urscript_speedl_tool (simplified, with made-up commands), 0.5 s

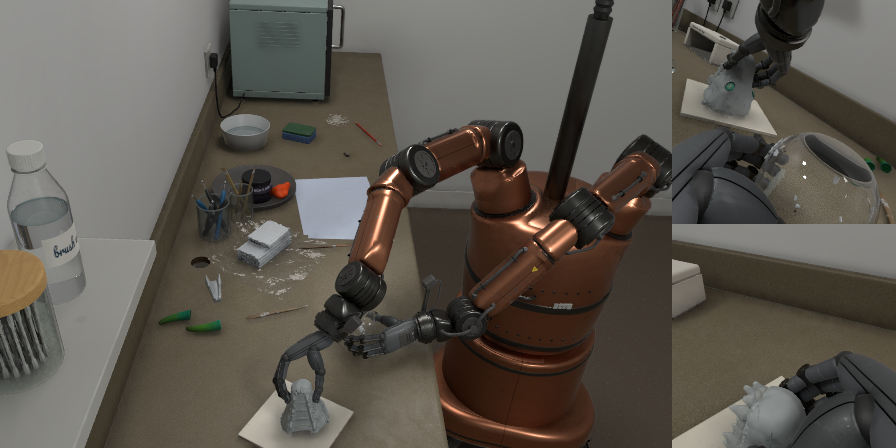R -25 882 779, 4 75 -66, -100 8 4, 35, tips 12 13 104, 18 60 105, 3 62 106, -11 63 102. L 84 915 990, -85 24 47, 48 0 88, 79, tips 13 10 104, 18 -82 105, 3 -81 105, -11 -77 102. Camera 957, 2 56 83, 100 -4 0

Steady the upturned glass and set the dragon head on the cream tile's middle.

right: speedl(in_tool([0.000, 0.000, 0.000, 0.00, 0.00, 0.00]), a=5)
right: rq_move(77)
right: set_thumb([-0.002, -0.026, 0.000])
right: set_index([0.000, 0.030, 0.000])
right: set_middle([0.000, 0.030, 0.001])
right: set_ring([0.000, 0.023, 0.000])
left: speedl(in_tool([0.000, 0.000, 0.000, 0.00, 0.00, 0.00]), a=5)
left: rq_move(1)
left: set_thumb([-0.002, 0.037, -0.018])
left: set_index([0.000, -0.041, -0.016])
left: set_middle([0.000, -0.040, -0.010])
left: set_ring([0.000, -0.042, -0.008])
